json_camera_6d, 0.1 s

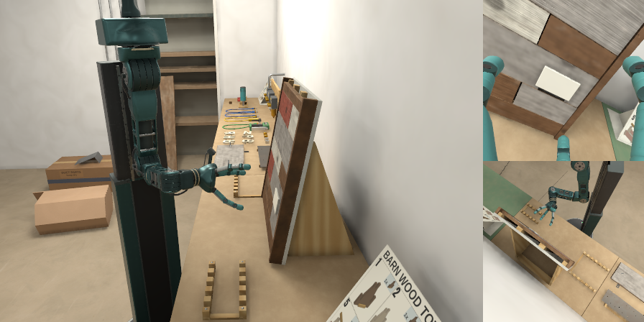R 4 73 1217, 99 14 7, 2 35 -94, 148, tips 0 -85 152, 73 42 152, -73 42 152. Base. Camera 1589, -2 -94 -34
{"arm": {"position": [0.004, 0.073, 1.217], "rotation": [0.155, -0.925, -0.346, 0.017, 0.352, -0.936], "gripper": 0.148, "thumb": [0.000, -0.085, 0.152], "index": [0.073, 0.042, 0.152], "middle": [-0.073, 0.042, 0.152]}, "base": [0.000, 0.000, 0.000]}

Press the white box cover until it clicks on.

{"done": true}
